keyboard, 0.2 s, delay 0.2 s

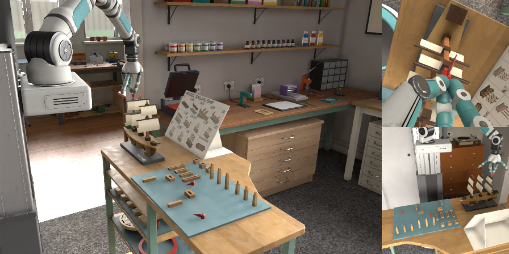R -291 380 1745, 0 100 0, 100 0 2, 0, tips 0 -6 147, 113 -36 129, 6 6 151, -6 6 151, -112 -36 130. Base. Camera 703, 0 31 95, 100 -2 0

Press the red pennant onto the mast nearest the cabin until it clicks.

> a1 f6 w1 z2 thumb 0 -8 6 index -3 1 3 middle 5 7 5 ring -5 6 6 little 9 3 7
